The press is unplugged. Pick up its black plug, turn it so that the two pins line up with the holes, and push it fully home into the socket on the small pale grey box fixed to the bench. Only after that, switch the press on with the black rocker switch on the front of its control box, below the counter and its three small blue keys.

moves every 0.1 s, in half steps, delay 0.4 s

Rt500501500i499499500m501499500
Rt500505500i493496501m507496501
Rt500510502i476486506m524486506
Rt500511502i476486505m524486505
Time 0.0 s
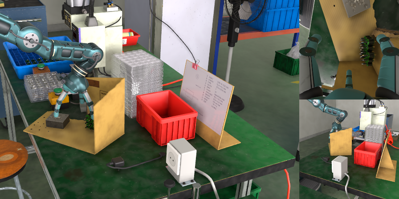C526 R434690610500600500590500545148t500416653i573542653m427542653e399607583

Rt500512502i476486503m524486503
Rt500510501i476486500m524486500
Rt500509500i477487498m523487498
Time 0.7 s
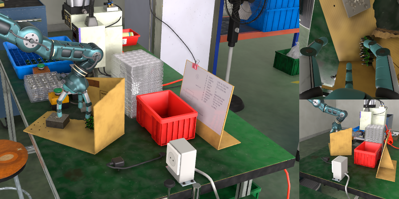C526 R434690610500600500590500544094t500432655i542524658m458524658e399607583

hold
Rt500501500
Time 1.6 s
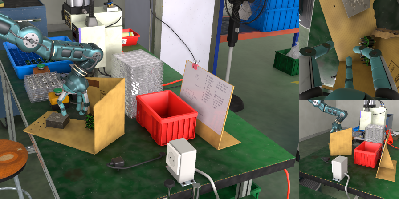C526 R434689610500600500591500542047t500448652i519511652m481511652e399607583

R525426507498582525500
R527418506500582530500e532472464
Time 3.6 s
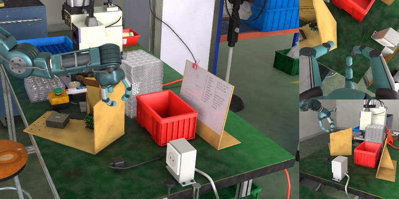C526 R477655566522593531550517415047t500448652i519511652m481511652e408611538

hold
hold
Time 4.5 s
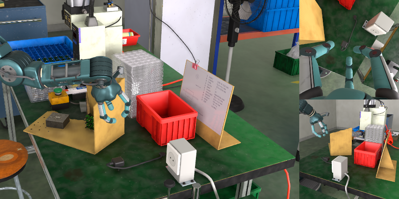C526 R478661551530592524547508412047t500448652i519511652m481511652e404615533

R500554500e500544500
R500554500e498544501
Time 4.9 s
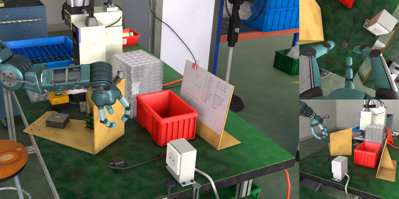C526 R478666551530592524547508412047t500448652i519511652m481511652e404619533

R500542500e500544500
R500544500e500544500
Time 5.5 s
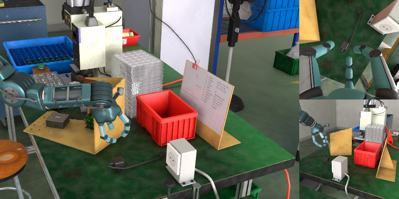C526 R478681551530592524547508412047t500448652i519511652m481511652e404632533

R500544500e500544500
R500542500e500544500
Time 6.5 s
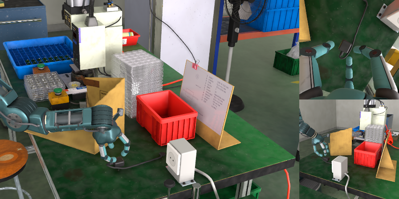C526 R478700551530592524547508412047t500448652i519511652m481511652e404654533

R504508500493500505500
R512518501483500512500
R514526502480498515500
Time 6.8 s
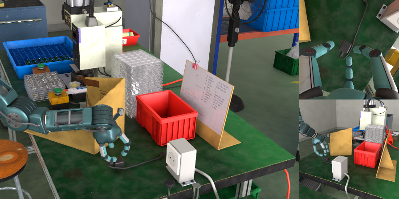C526 R478700551530592524547508412047t500448652i519511652m481511652e404654533

R511530504485498511500
R506532504
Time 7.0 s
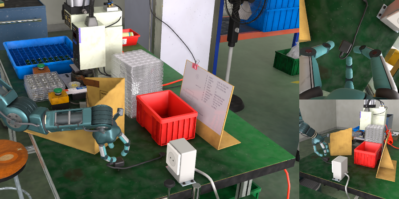C526 R478700551530593524547508412047t500448652i519511652m481511652e404654533

R503530503498500501500
R503520501
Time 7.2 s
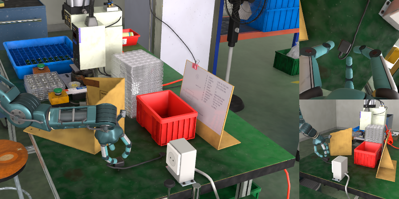C526 R479702551525595517547504412047t500448652i519511652m481511652e407651534

hold
hold
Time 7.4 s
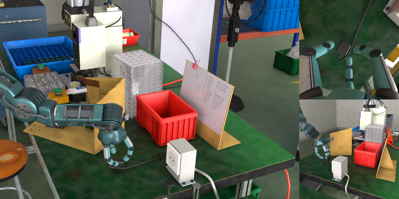C526 R480706552521597513547502412047t500448652i519511652m481511652e410646535

R500502500
Rt500507500i493496500m507496500
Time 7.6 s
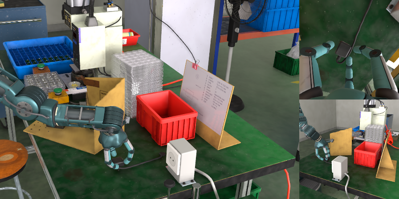C526 R480708552521597513547502412047t500448652i519511652m481511652e411645536

Rt500524500
Rt500523500
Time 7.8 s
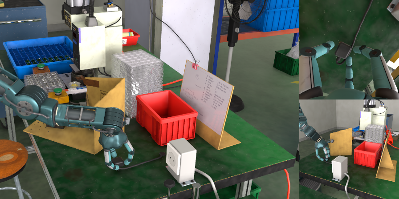C526 R481709552521597513547502412047t500448652i519511652m481511652e412644536

Rt500518500
Rt500525496i496498499
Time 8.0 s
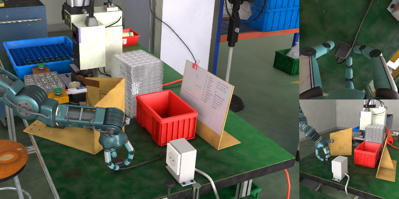C526 R481709552521597513547502412047t500448652i519511652m481511652e412644536

Rt500526495i493496497
Ri490494496
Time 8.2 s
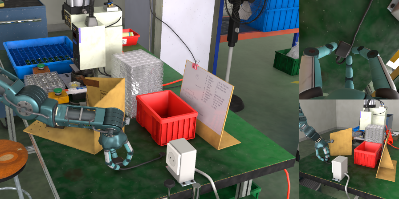C526 R480709551521597513547502412034t500459653i514508653m484509654e412644536

Ri486492493m511494495
Ri483490491m512493494
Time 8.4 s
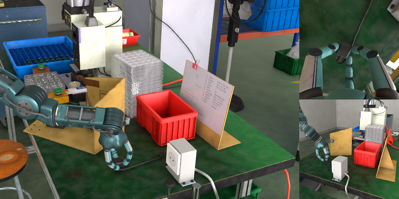C526 R481709552521597513547502412035t500461655i515509654m482511655e412644536

Ri481489489
hold
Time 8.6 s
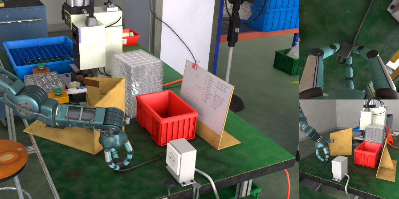C526 R481709552521597514547502412034t500463656i516509654m482510655e412644536

hold
hold
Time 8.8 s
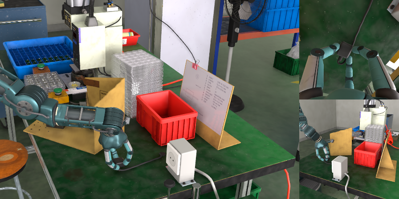C526 R480709552521597514547502412034t500463656i516509654m482510655e412644536

hold
hold
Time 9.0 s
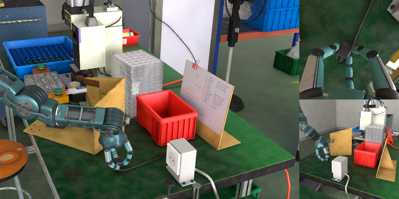C526 R480709552521597514547502412033t500462656i515509654m483510654e412644536

hold
hold
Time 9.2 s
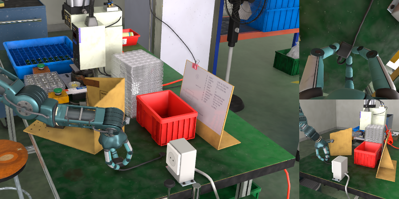C526 R480709552521597514547502412033t500462656i515508654m483510654e412644536

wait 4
R505478496
R511454495499496498500
R524442489498482490500
R530448484495464483500
R532464484490444472500
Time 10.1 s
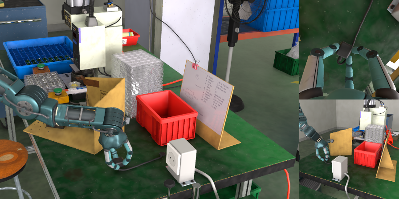C526 R480709552521597514547502412033t500462656i515508654m483510654e412644536

R527480486486432464500
R522492490483426462500
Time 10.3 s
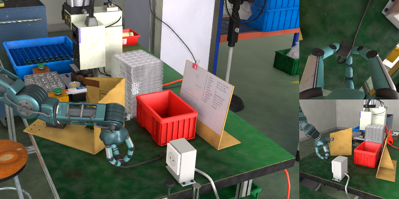C526 R482703551522597514549501413033t500462656i515508654m483510654e412644535

R522492490478426460500
R521496493475428459500
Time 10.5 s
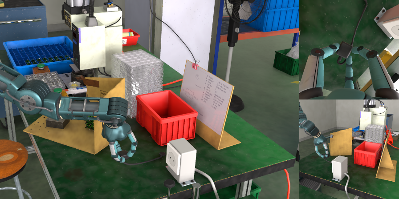C526 R486698549527595515562495422033t500462656i515508654m483510654e415639535

R519498494472430458500
R520500496469432455500
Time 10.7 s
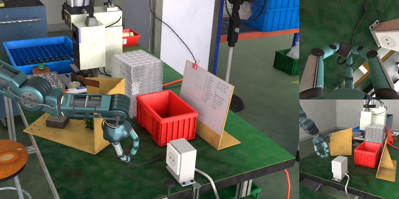C526 R488697548535592518578482440032t500462656i514508653m484510654e416636534

R519500494466434454500
R519500494462438453500
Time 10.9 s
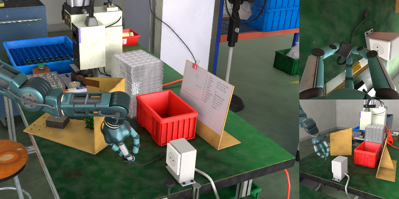C526 R491696547543588521587466464032t500462656i514508653m484509654e416637535

R520502496459440452500
R520504496457444451500
